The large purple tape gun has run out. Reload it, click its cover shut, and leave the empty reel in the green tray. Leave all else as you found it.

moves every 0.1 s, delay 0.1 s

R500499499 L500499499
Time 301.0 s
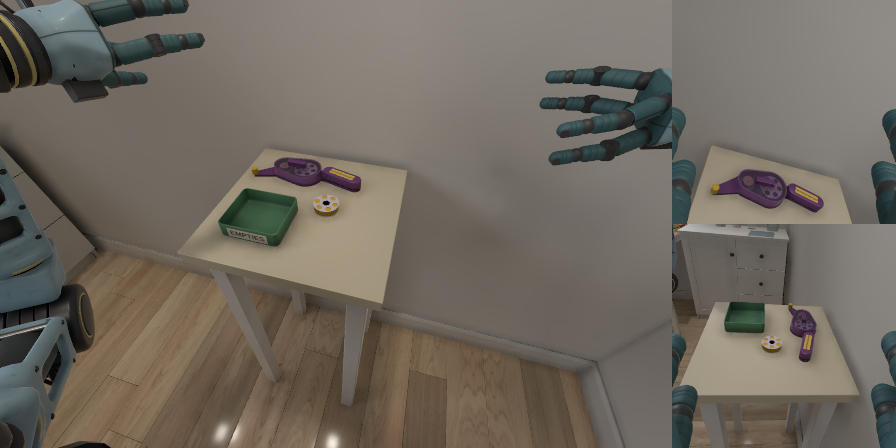C546 R570541338410525536535490593112t519434631i519566631m481566631r481434631e612572256 L441526357543520588585457469112t519566631i519434631m481434631r481566631e404589293

B501503499
B503512495
B507525490
B510538486
L494502501 B513548482
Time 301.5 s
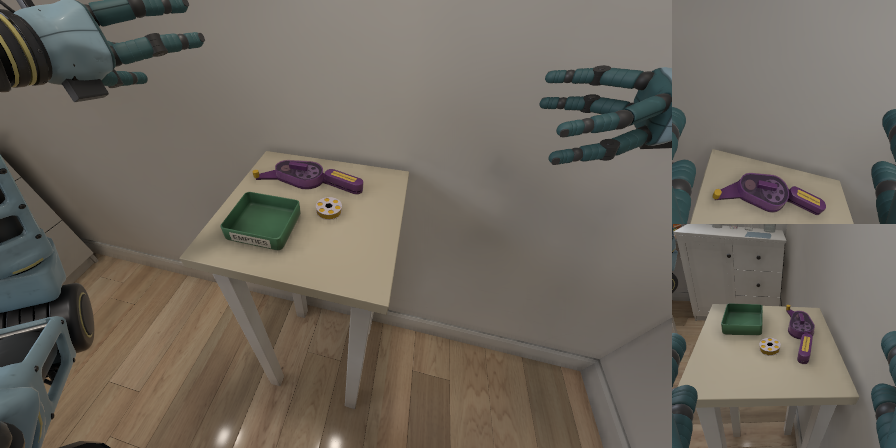C545 R569541338410525536535490593112t519434631i519566631m481566631r481434631e612572257 L440526358542520588585457469112t519566631i519434631m481434631r481566631e404589292

B515556479
B517561476
R500500499 B518564475
B518564475
B516561477
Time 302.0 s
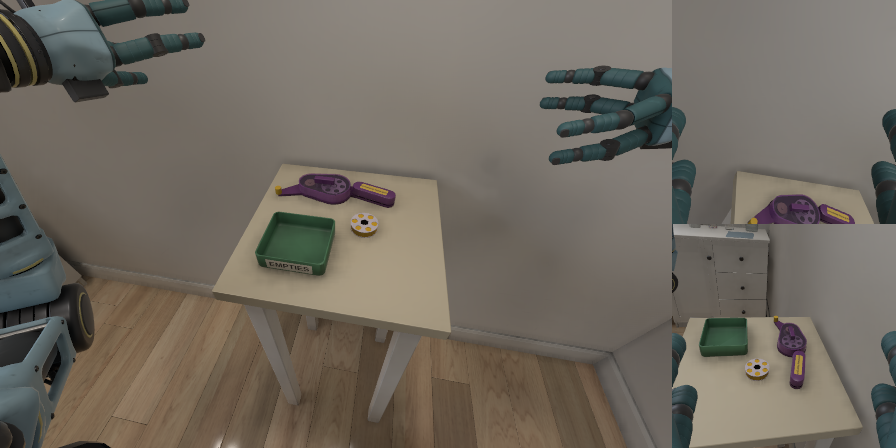C546 R570541338410525536535490593112t519434631i519566631m481566631r481434631e615572256 L441526357542520588585457469112t519566631i519434631m481434631r481566631e407589290

B515555479
B513547482
B510537486
B506525490
B503513495
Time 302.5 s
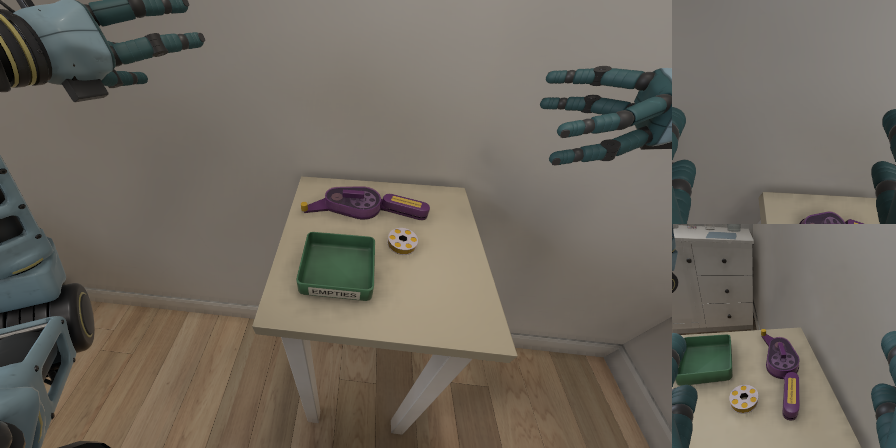C546 R570541337410526536535490593112t519434631i519566631m481566631r481434631e614572255 L441527357543520588585457469112t519566631i519434631m481434631r481566631e406589291

hold
hold
hold
hold
hold
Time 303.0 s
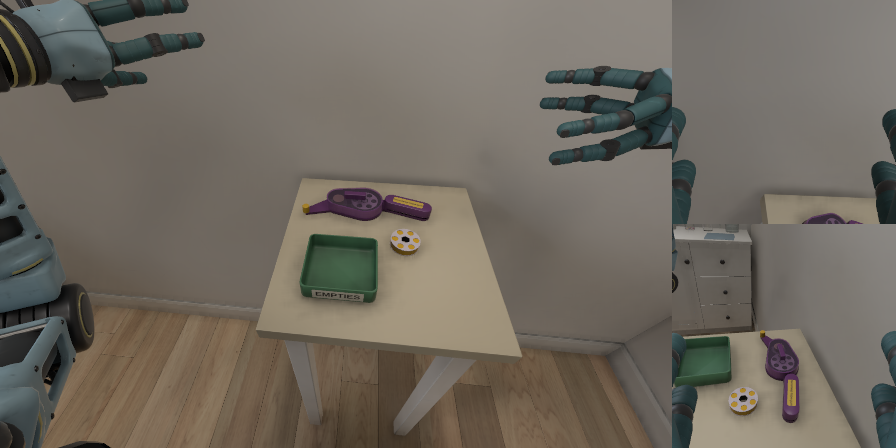C546 R570541338410525536535490593112t519434631i519566631m481566631r481434631e612572256 L441526357542520588585457469112t519566631i519434631m481434631r481566631e404589293

hold
hold
R497503501499501499500t500502500i500498500m500498500r500502500 L505503499500503502500t500499500i500501500m500501500r500499500
R493506503498503498500t500506502i500491503m500491503r500509503 L511508500500507504500
R488510506497505496500t500504500i500496500m500496500r500504500 L520515502500512507500t500494502i500509503m500509503r500491503
R487512507496506495500t500508502i500487503m500487503r500513503 L527520502500516509500t500497500i500503500m500503500r500497500
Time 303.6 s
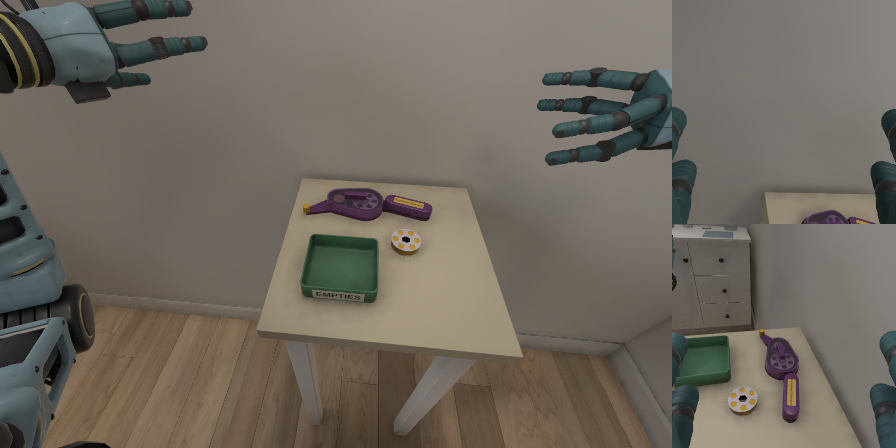C546 R569542338411527537535491593111t519436632i519564632m481564632r481436632e612572256 L442528357545521587585459466112t519565631i519435631m481435631r481565631e404589292

R486513507495506495500t500520503i500468503m500468503r500532503 L531523503500518511500t500493502i500511503m500511503r500489503
R486513507495506495500t500502499i500499498m500499498r500501498 L533524502500519511500t500499499i500500499m500500499r500500499
R486513507496506495500t500498498i500505497m500505497r500495497 L533524503501519512500t500493501i500511502m500511502r500489502
R486513507496506495500t500495497i500511496m500511496r500489496 L532524503501520511500t500501499i500498498m500498498r500502498
R486513507496506495500i500503498m500503498r500497498 L532524503500520511500t500494501i500509501m500509501r500491501
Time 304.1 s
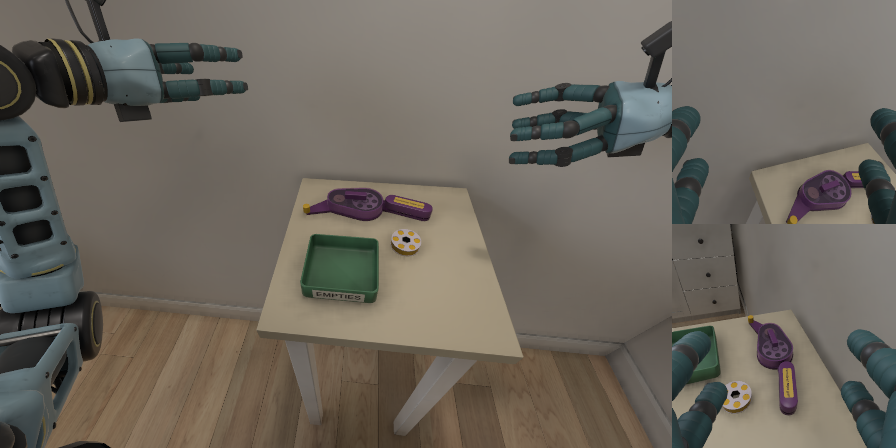C546 R563548342417536542543495590088t519446633i519550633m481550633r481450633e612572256 L456538358562529573579472445100t519559632i519442633m481442633r481558633e407592292

R486512507496506495500t500503499i500498499m500498499r500502499 L532524503500520511500t500502499i500496498m500496498r500504498
R486512508496506495500t500504499i500497499m500497499r500503499 L533524503500519512500t500496501i500505501m500505501r500495501
R486512508496506496500t500504500i500496500m500496500r500504500 L533524503500519512500t500501499i500496498m500496498r500504498
R485513507495505496500t500505500i500496500m500496500r500504500 L533524502500519511500t500496501i500506501m500506501r500494501
R486513507495506495500t500506501i500492501m500492501r500508501 L533524502500519511500t500500498i500498498m500498498r500502498
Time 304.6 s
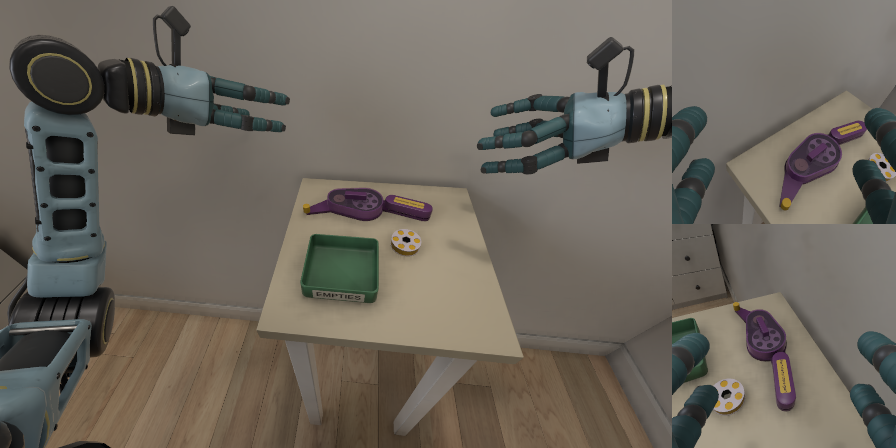C546 R557554346424544547551497586086t519449631i519551631m481551631r481449631e611572258 L471549360574541553563485423093t519556632i519446633m481446633r481554633e410591295

R486513507495506495500t500518500i500473499m500473499r500527499 L533524503500519511500t500495500i500509501m500509501r500491501
R486513507496506495500t500505500i500496500m500496500r500504500 L533523503501519511500t500500499i500498499m500498499r500502499
R486513508496506495500t500503499i500499499m500499499r500501499 L533523503501519511500t500495501i500508501m500508501r500492501
R486513508496506495500t500500499i500502499m500502499r500498499 L533523503501519511500t500501500i500497499m500497499r500503499
R486513508496506495500t500502500 L533524503500519512500t500497500i500503500m500503500r500497500
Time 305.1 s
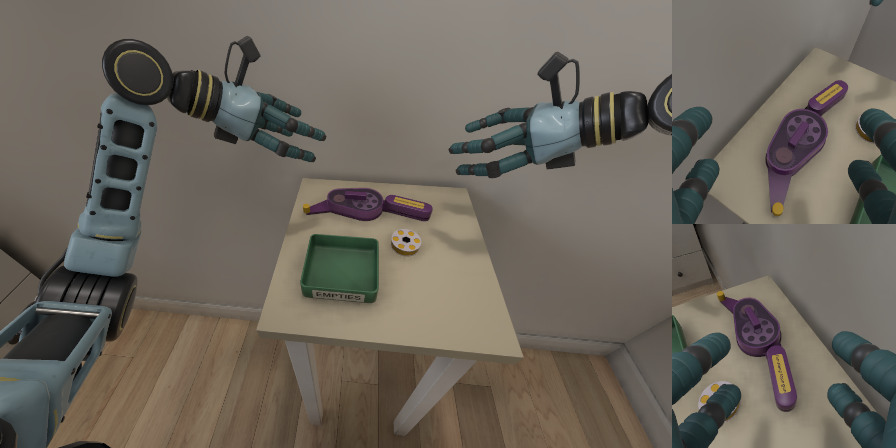C546 R551561350431553549558499581063t519460631i519539632m481539632r481461632e609571261 L486560361579554531539494408087t519553632i519449632m481449632r481551632e416588300

R485512507496506495500t500505500i500496500m500496500r500504500 L534524503500519512500t500503499i500496499m500496499r500504499
R485512507496506495500t500509500i500487499m500487499r500513499 L534523503500519512500t500496500i500507500m500507500r500493500
R485513507495506495500t500505500i500495500m500495500r500505500 L534523503501519511500t500499499i500499499m500499499r500501499
R485513507495505495500t500507500i500490499m500490499r500510499 L534523503501518511500t500493500i500509500m500509500r500491500
R486513507495506495500t500515497i500479495m500479495r500521495 L533523503501518511500t500501499i500498499m500498499r500502499
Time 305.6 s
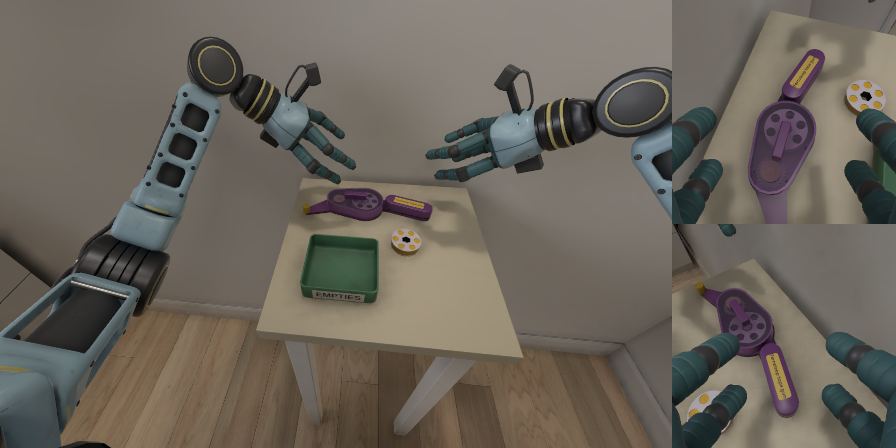C546 R545567354440562551565500576048t519467631i519531631m481531631r481469631e606570265 L501571362574567508511499401081t519550632i519452632m481452632r481548632e427581307

R486512508496506495500t500503500i500495500m500495500r500505500 L528519502500515510500t500501500
R486512508496506495500t500508499i500488498m500488498r500512498 L521514501500511507500
R485512508496506495500t500496501i500508502m500508502r500492502 L511508500501506504500
R485513507496506495500t500498501i500503502m500503502r500496502 L504503499
R485513507496506495500t500499501i500505502m500505502 Li500499500m500499500r500501500
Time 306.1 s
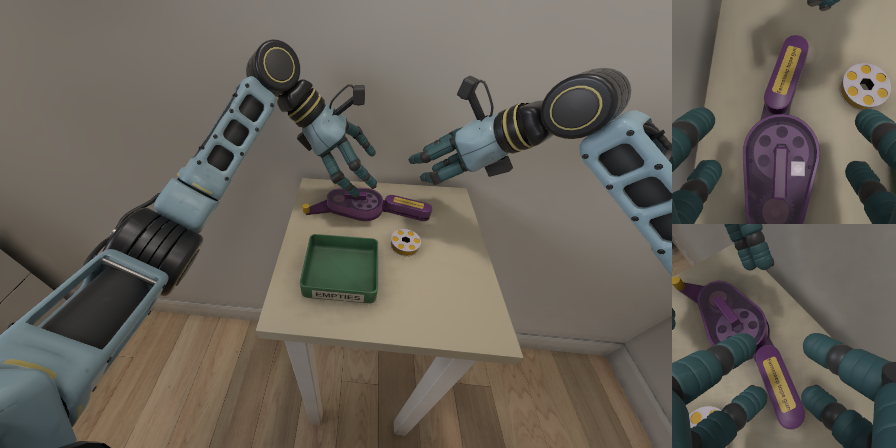C546 R539573358449569551572501570026t519477630i519519629m481519629r481481629e601569270 L512579362564576493490499401083t519550631i519451631m481451631r481549631e439575311

R485513507496506496500t500503501i500500501m500500501r500500501 L500499499500500500500
R486511507496505496500t500507498i500490497m500490497r500511497
R489510506497505496500t500503500i500499500m500499500r500502500
R493506503498503497500t500508498i500488497m500488497r500512497
Rt500499501i500504501m500504501r500496501
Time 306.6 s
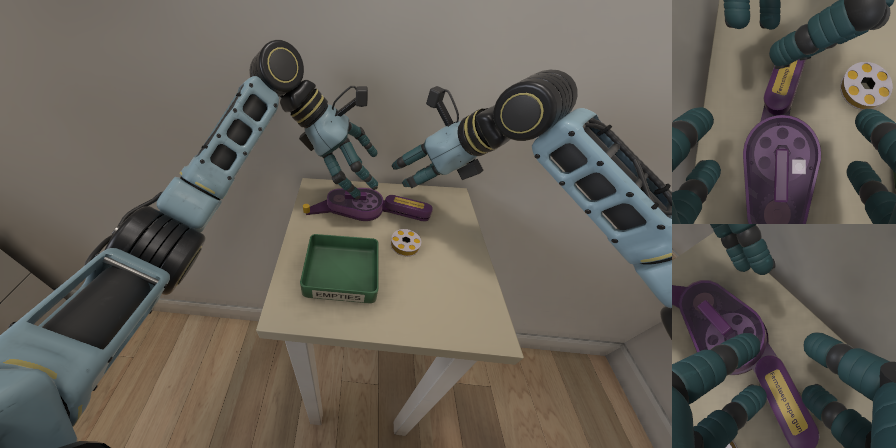C546 R533579362458576550577500564023t519479630i519519630m481519630r481482630e595568276 L512579362564577493489500401083t519550631i519450631m481450631r481550631e439574311

hold
R500499499
Ri500503501m500503501
hold
hold
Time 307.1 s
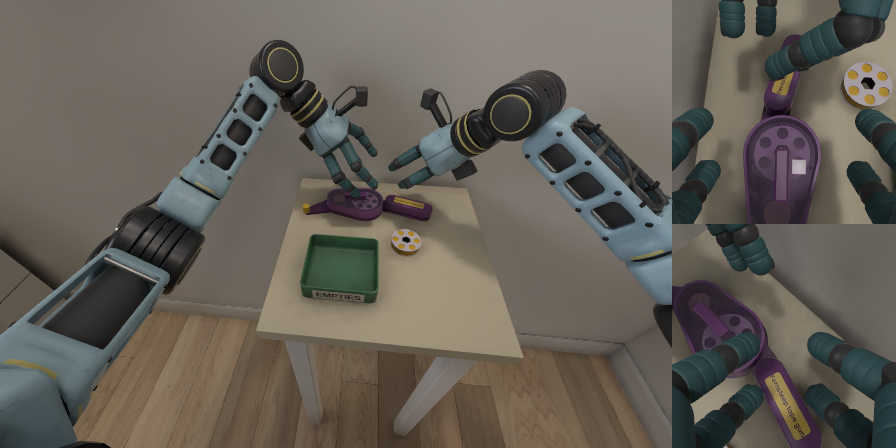C546 R532579362460577550578499563028t519478631i519522631m481522631r481478631e594568276 L512579362564577493489500401083t519550631i519450631m481450631r481550631e439575311

L499499498
R500499498
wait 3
R498501499i500499500m500499500r500501500 L500505499
R497503500t500506499i500491498m500491498r500508498 L500512499i500501500m500501500r500499500
R495505500t500504500i500496500m500496500r500504500e499499501 L500523500500501500500t500496500i500507500m500507500r500493500
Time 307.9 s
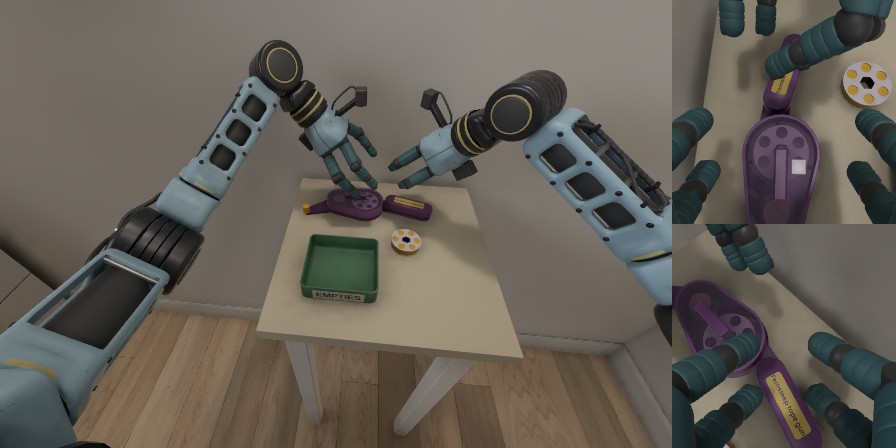C546 R532579362460577550578499563027t519478631i519522631m481522631r481478631e594568276 L512580362564577493489500401083t519550631i519450631m481450631r481550631e439575311

R495507501t500509497i500486495m500486495r500513496 L500530501t500500499i500501500m500501500r500499500
R495507501t500503501i500498501m500498501r500502501 L499531500t500493500i500510500m500510500r500490500
R494508501t500506498i500490497m500490497r500509497 L499527500t500499500i500501500m500501500r500499500
R494508501500501501500t500515493i500478489m500478489r500522489 L499521499i500499500m500499500r500501500
R494508501t500503501i500499502m500499502r500501502 L500516499
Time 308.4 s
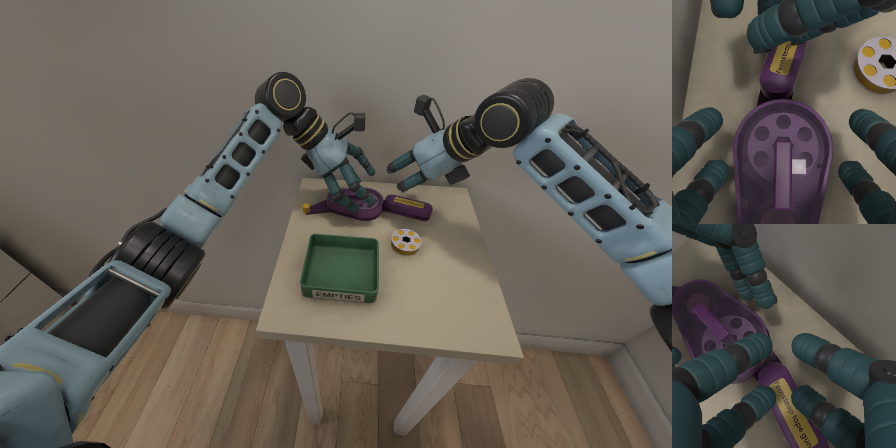C546 R530582363460577550578499563010t519486630i519512630m481512630r481487629e594568277 L512591363564577492488500401072t519545631i519457631m481457631r481543631e438580309

R494508501i500503504m500503504r500497504 L500510499
R494508500i500504505m500503504r500497504
R495507500t500503501i500499501m500498501r500502501
R496505500t500505500i500496500m500496500r500504500
R498503500t500505500i500496500m500495500r500505500
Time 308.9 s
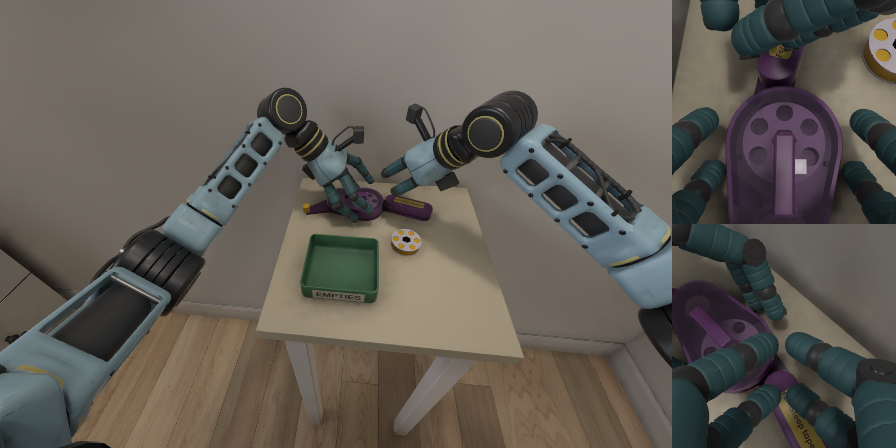C546 R528586363460576551579500562002t519490631i519508631m481509631r481491631e592570277 L512596363564577492488500401077t519547631i519454631m481454631r481546631e437582308

Rt500503498i500495498m500495498r500504498
Rt500514493i500479489m500479489r500521489
Rt500510496i500485493m500485493r500515493 Lt500494500i500506500m500506500r500494500
Rt500503499i500495498m500495498r500505498 Lt500488500i500512500m500512500r500488500
Rt500502499i500496498m500496498r500504498 Lt500488500
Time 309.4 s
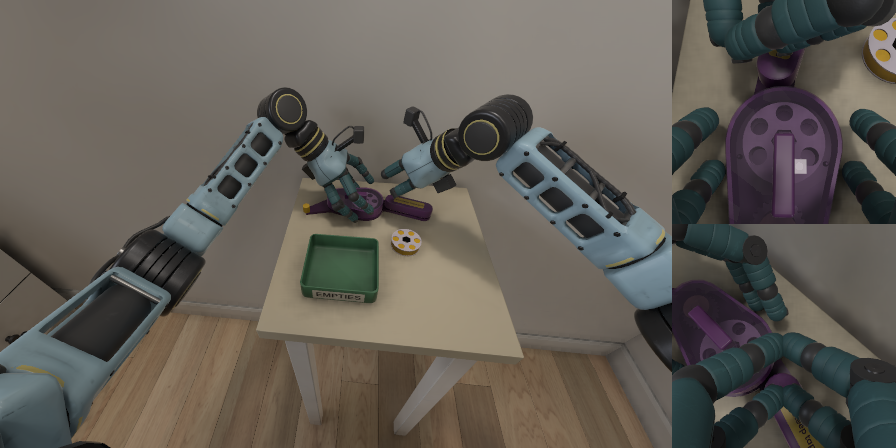C546 R527587364460576551579500562000t519494630i519505631m481505631r481494631e592570277 L512596363564577492488500401075t519546631i519454631m481454631r481546631e437582308

Rm500496498r500504498 Lt500489500i500512500m500512500r500488500
Rt500502499r500504498 Lt500498500i500504500m500506500r500494500
Lt500489498i500520496m500525496r500475496
Rm500496498 Lt500477493i500537486m500544486r500456486
Ri500496498 Lt500468487i500546475m500556474r500445474
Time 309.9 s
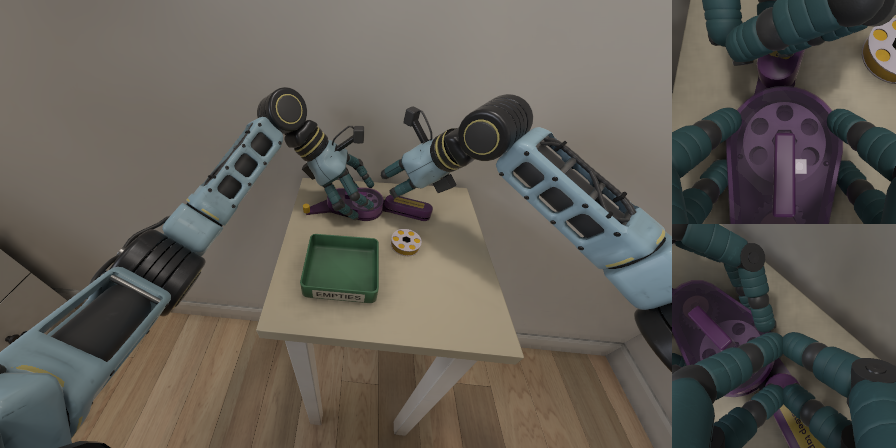C546 R527587364460576551579500562000t519493631i519506631m481506631r481493631e592570277 L512596363564577492488500401046t519532631i519469631m481460631r481539631e437582308

Rr500504498 Lt500480492i500529484m500551478r500449478
Lt500518506i500474508m500509500r500490500
Lt500521507i500465511m500511499r500489499
Rt500502499 Lt500521506i500459511m500513499r500487499
R500501499 Lt500508502i500457509m500518499r500486499
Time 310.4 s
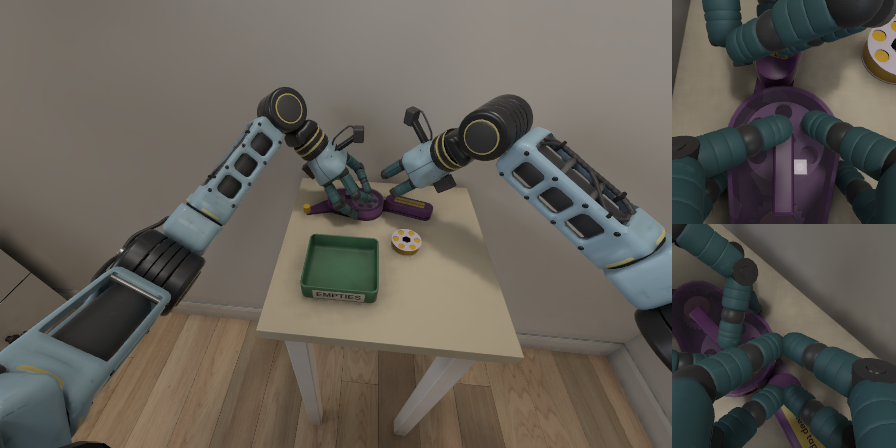C546 R527587364460576551579500562000t519493631i519506631m481506631r481493631e592570277 L512595363564576492488500401013t519523630i519494623m481459632r481538632e437582308

R500506500 Lt500501500i500483502m500519498r500484498
R499512499 Li500503500m500521498r500482498
R498516501 Li500511499m500522497r500481497
R498516502 Li500510499m500524496r500479497
R498511501t500502499m500497498r500503498 Lm500526495r500478496
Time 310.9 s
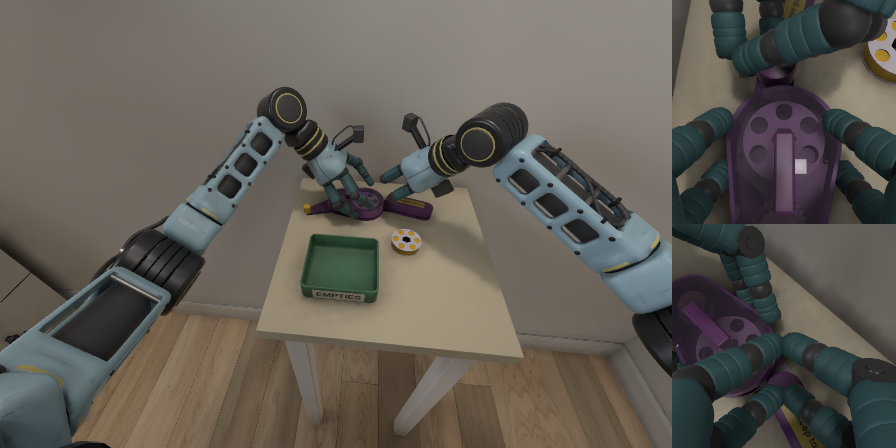C546 R527590364460576551579500562000t519493631i519506631m481506631r481493631e592572277 L512596363564577492488500401050t519530631i519464632m481460632r481538632e437582308

Lm500528495r500477496
R499510501r500503499 Lm500530494r500475495
Lm500531494r500474495
Ri500497498 Lm500533493r500473494
Lm500534492r500471494
L501497499m500536491r500470493
L501492499m500538490r500469492
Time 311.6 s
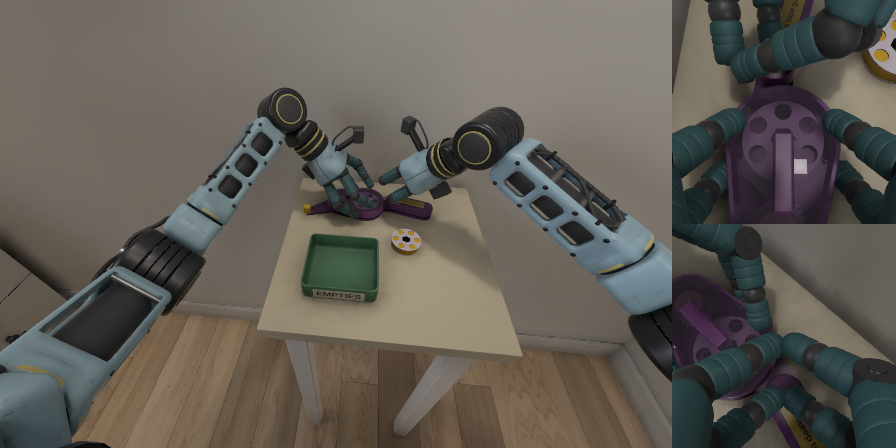C546 R527591365460576551579500562000t519493631i519506630m481506629r481493629e592572278 L512596364564577493488500401044t519530631i519469631m481460632r481537632e438582309

L501487499m500539489r500468492
L501481499m500541488r500467491
Rm500498500r500502500 L500484500m500542487r500465490
L500490501m500543486r500463490
Lm500544485r500462489
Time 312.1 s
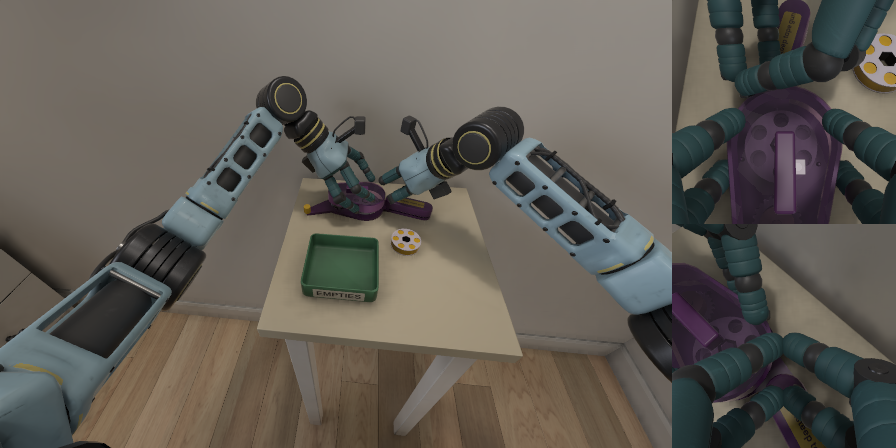C546 R527591365460576551579500562000t519493630i519506630m481506629r481493629e592572278 L512591363564577493488500401044t519530631i519469631m481462632r481538632e438580310

Lr500460488
Lm500545484r500459487
Lm500546484r500458487
Lr500457486
Lr500455485
L500501501
Rm500499500 Lr500454484
Rr500501500 L500501501
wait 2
R499495500m500499500r500501500
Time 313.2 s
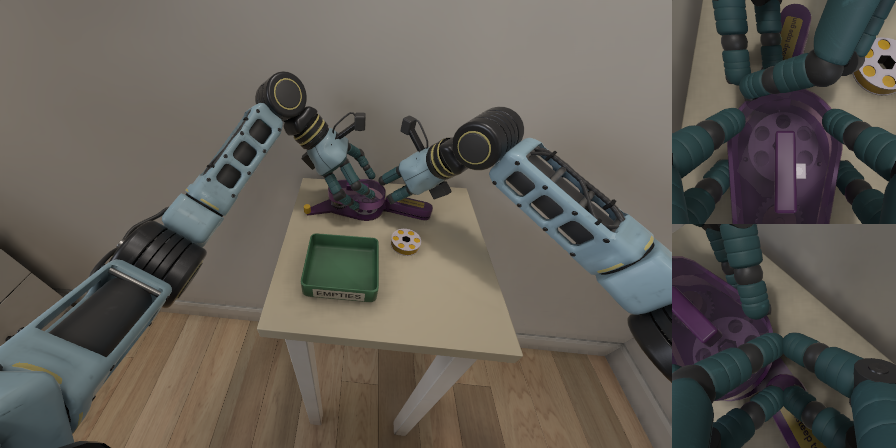C546 R527591365460576551579500562000t519493630i519506630m481506629r481493629e592572278 L512590364564577493488500401044t519530631i519469631m481462632r481538632e439580310

R499482499t500501499 L500499501
R499475499t500499499i500499499m500502500r500499500 L500494500
R498476497t500494500i500505500m500507501r500494501 L498487498t500498500i500503500m500525495r500475495
R496485497t500492501i500509501m500511501r500490501 L491482498t500491498i500514497m500521496r500479496
R495493498500499500500t500491501i500511501m500511501r500489501 L482482500t500489497i500517496m500520496r500480496
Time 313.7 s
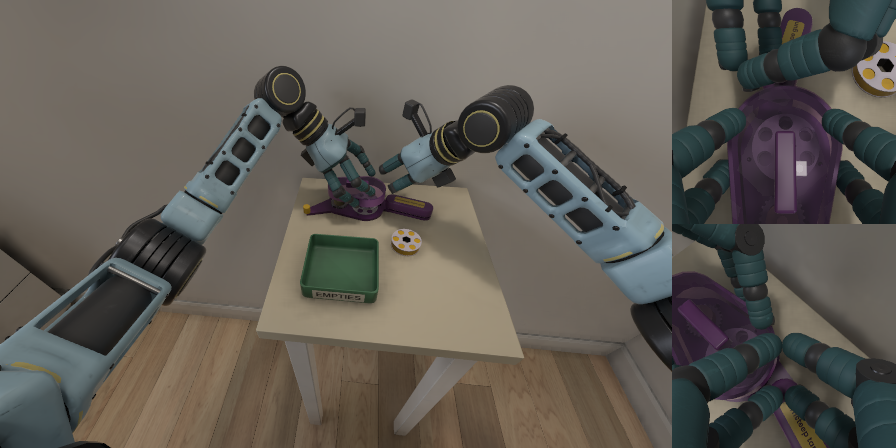C546 R526584364460576551579500562002t519490630i519508630m481510630r481490630e591569278 L512587363564577492488500401042t519529631i519471631m481461632r481538632e438579309

R493498500m500508501 L467487503t500504500i500495500m500508499r500492499
R492501500t500494500i500508500m500507500r500494500 L455492504t500510502i500488502
R491502499500499500500i500505500m500504500 L448494504m500510499r500490499
R491502499500498500500t500494500i500506500m500505500r500495500 L449496503t500505501i500492501m500511499
R492503499t500496500 L460496502500501500500t500502500m500512499r500488499
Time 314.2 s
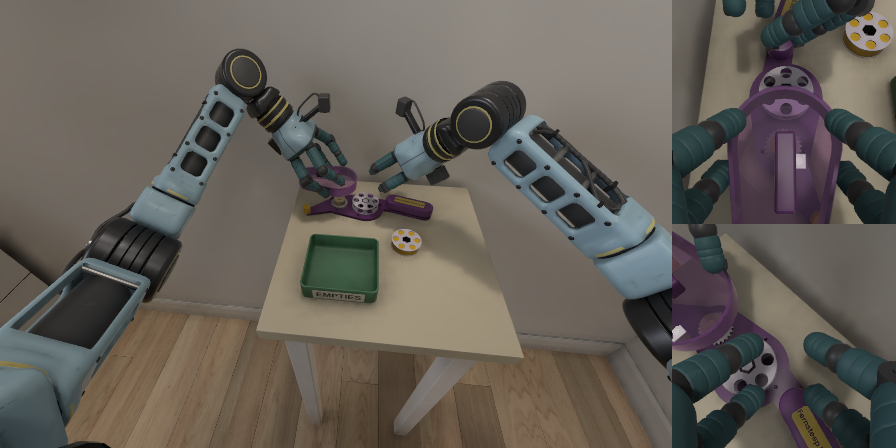C546 R523583364459577550578500563024t519480631i519520631m481521631r481479631e589569279 L495583365564576493489500401047t519532631i519469631m481461631r481539631e431577309

R492503499500498500500t500495500i500505500m500505500r500495500 L473498502m500513499r500487499
R492503499 L486499501m500514499r500486499
R492502499500498500500t500495500i500505500m500505500r500495500 Lm500515498r500485498
R492502499m500503500 Lm500516498r500484498
R492502498t500495500i500506500m500505500r500495500 Lm500517498r500483498
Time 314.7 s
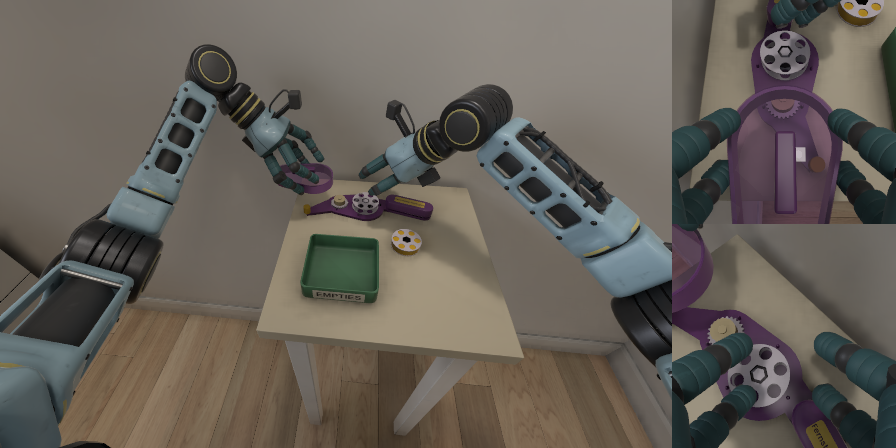C546 R520585364458577548576500565037t519473631i519526631m481527631r481473631e587569280 L486582366564576492488500401051t519533631i519467631m481461631r481539631e425577308

R492503499500499500500 Lm500518498r500482498
R492503499500498500500t500494500i500506500m500506500r500494500 Lm500519497r500481498
R492503499 Lm500520497r500480497
R492502499t500495500i500506500m500506500r500494500 Lm500521497r500479497
R492502499500499500500t500496500 Lm500522497r500478497
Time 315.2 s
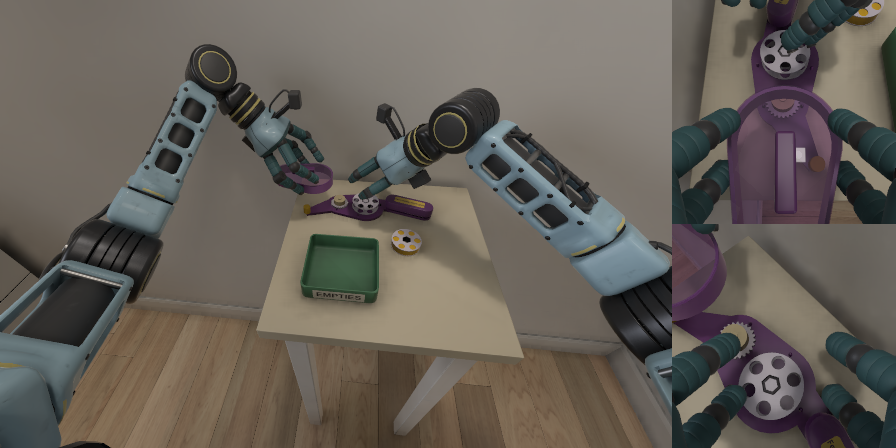C546 R516586364457577547575501567051t519466631i519533631m481533631r481467631e585569281 L486582366564577492488500401051t519533631i519467631m481461631r481539631e425577308

R492502499500498500500t500495500i500505500m500505500r500495500 Lm500523496r500477496
R493502499 Lm500524496r500476496
R494502499t500498500e497497502 Lm500525496r500475496
Lm500526495
Ri500501500m500501500 Lm500527495r500474495
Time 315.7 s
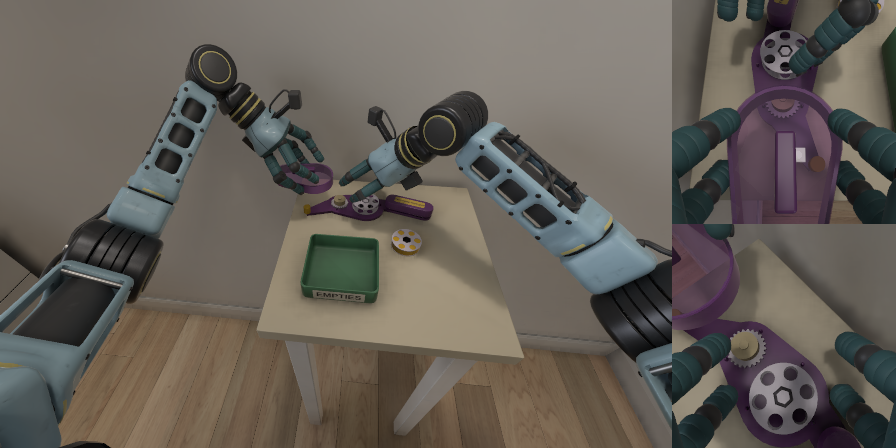C546 R513587364456577546573501568061t519461631i519538631m481538631r481462631e583570282 L486582366564577492488500401051t519533631i519467631m481461631r481539631e425577308

Lm500528495r500473495
Lm500529494r500472494
Lr500471494
Lm500530493r500470494
Lm500531493r500469493
L500499497m500532493
R501499498 L501498497m500533492r500468492
Lr500467492
Lm500534491r500466492
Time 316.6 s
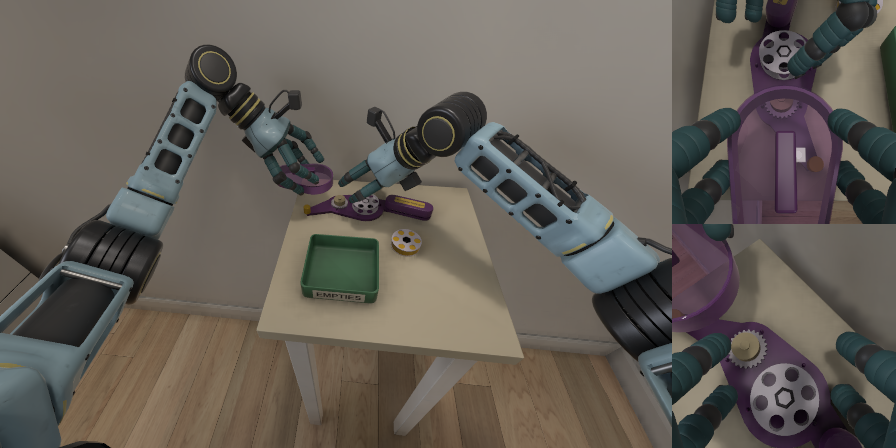C546 R512587364456577547573501568061t519461631i519539631m481539631r481461631e583569282 L486582366564576492488500401051t519533631i519467631m481462631r481539631e425577308

Lm500535491r500465491
Lm500536491r500464491
Lm500537490
R500502499500499500500t500499500i500502500m500501500r500498500 Lr500463490
R501506499501498499500 Lm500538489r500462489
R501510498t500498500m500502500 Lm500539489r500461489
R501514498t500499500 Lm500539488
R500515498500499500500 Lm500540488r500460488
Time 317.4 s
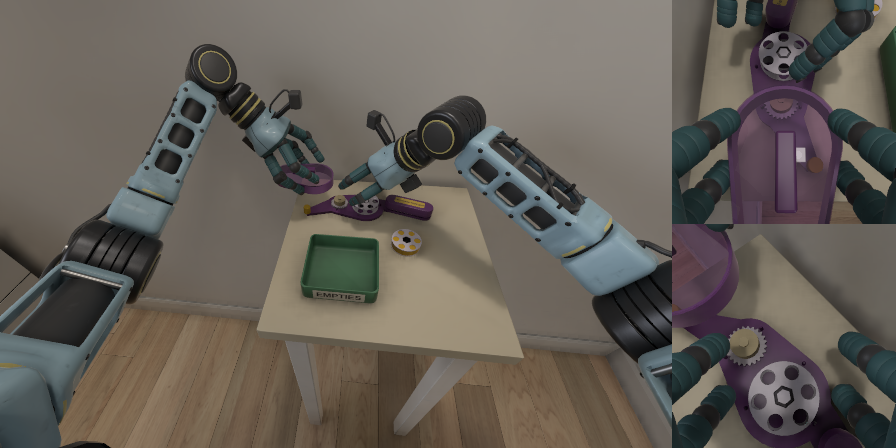C546 R513589364456577546572500569064t519460631i519540631m481539631r481460631e583570282 L486582366564576492488500401051t519533631i519467631m481462631r481538631e425577308

R500514499 Lm500541487r500459487
R500509499 Lr500458487
Lm500542486
R501501499 Lr500457486
R501500499 Lm500543486
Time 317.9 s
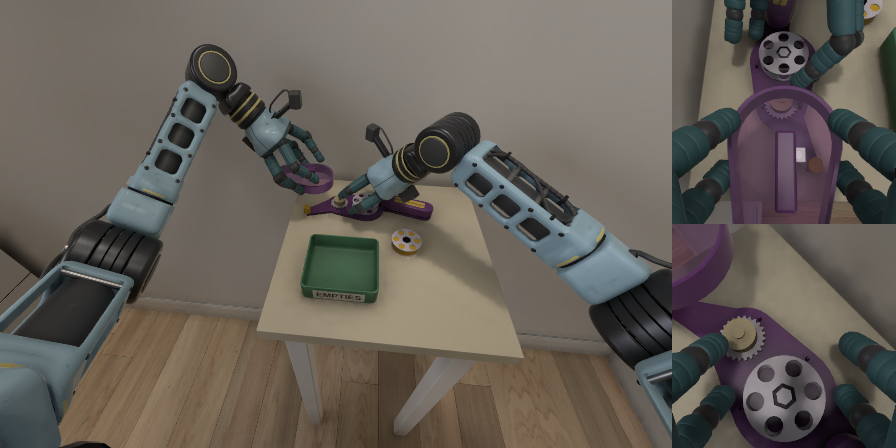C546 R513594364456577546572500570064t519460631i519540631m481540631r481460631e583572281 L486582366564577492488500401051t519533631i519467631m481462631r481538631e425577308

Rt500505500i500495500m500495500r500505500 Lr500456486
Lm500544486
Rt500505500i500495500m500495500r500505500
Rt500505500i500495500m500495500r500505500
Rt500504500i500493500m500493500r500507500
Rt500515497i500478495m500478495r500522495
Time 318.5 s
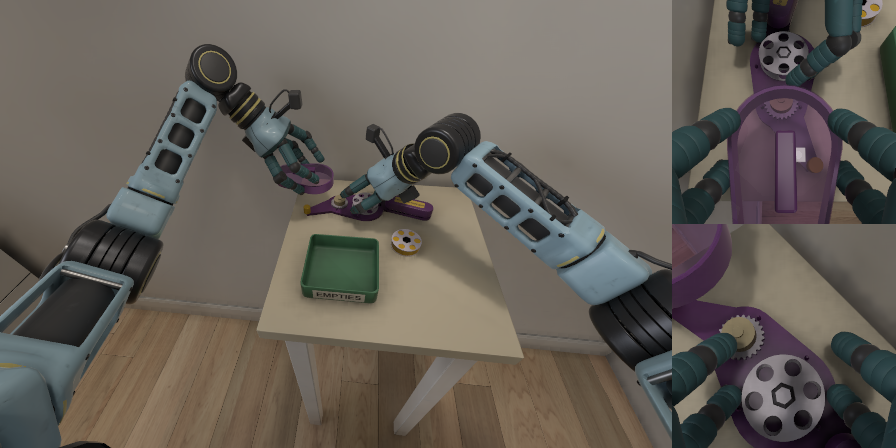C546 R513595364456577546572500570054t519465631i519535631m481535631r481465631e584572281 L486582366564576492488500401051t519533631i519467631m481462631r481538631e425577308

Rt500505499i500493499m500493499r500507499
Rt500498500i500503500m500499500r500501500
Rt500493502i500510502
hold
hold
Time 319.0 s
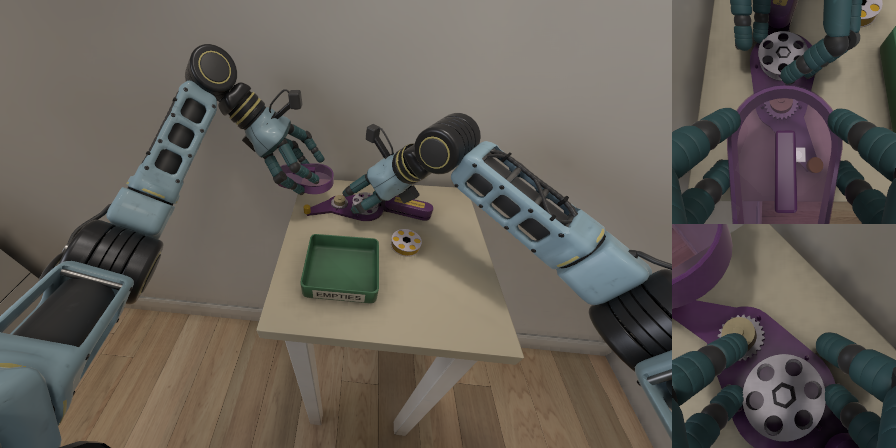C546 R513595364456577546572500570043t519470631i519528630m481534631r481466631e584572281 L486582366564576492488500401051t519533631i519467631m481462631r481538631e425577308

Rm500497500r500503500
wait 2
R500493499m500496500r500504501
R500486499
R500475498r500505500
R498469494
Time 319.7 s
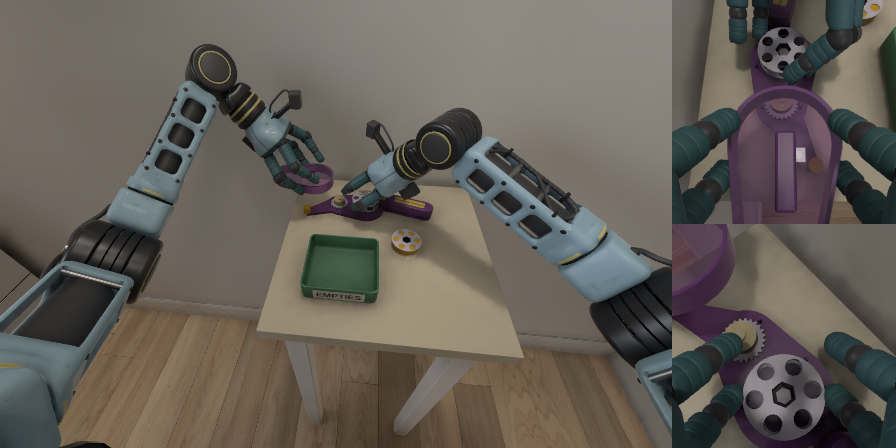C546 R513592364456577546572500570047t519468631i519532631m481533631r481466632e583572282 L486582366564577492488500401051t519533631i519467631m481462631r481538631e425577308

R493473477500502500500
R486482458500504500500m500495499r500505499
R481493444500505500500e515504492 L500499498
R479499438500506500500r500505499
R478502438500506500500m500494499
